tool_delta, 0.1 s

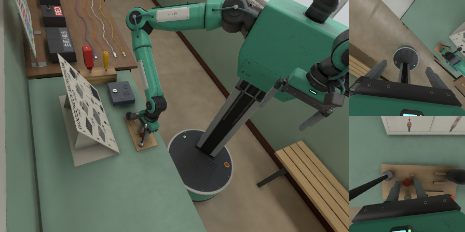R 47 838 546, -17 98 -13, -62 0 79, 39. L 396 331 341, 0 100 0, -85 0 52, 110. Base. Camera 866, 19 76 63, 97 -25 0

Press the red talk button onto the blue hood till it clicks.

R499501501 L500500500 B500500500
